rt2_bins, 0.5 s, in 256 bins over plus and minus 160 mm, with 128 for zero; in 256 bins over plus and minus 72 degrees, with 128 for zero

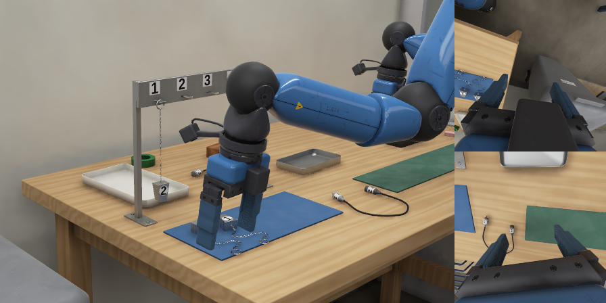R 453 -4 131, 6 11 -99, 29 -95 -8, 94. L 232 689 133, 13 6 -99, -18 98 4, 90. Camera -472 1335 542, 71 -65 -29, -67 -74 2

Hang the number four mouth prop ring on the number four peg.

0 128 128 128 128 128 128 0 165 70 142 139 124 74 131
